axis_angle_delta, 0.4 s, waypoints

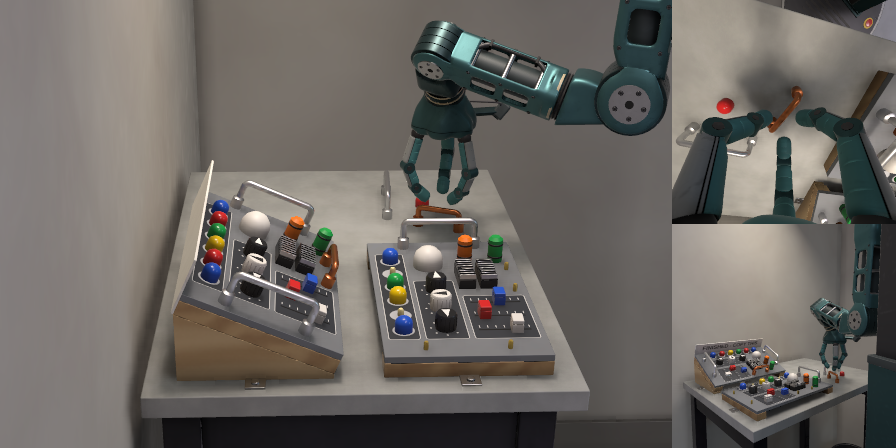R 358 -50 922, 0 1 -100, -13 99 1, 31, tips 0 -24 153, 21 12 153, -21 12 153. Base. Camera -84 1463 1546, 34 -85 -40, -93 -38 1

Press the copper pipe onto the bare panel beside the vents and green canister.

position: 0.0 0.1 -0.3; rotation: -0.17 0.03 -0.98 4.1; gripper: 3.1; thumb: 0.0 0.0 0.0; index: 0.0 0.0 0.0; middle: 0.0 0.0 0.0
base: 0.0 0.0 0.0
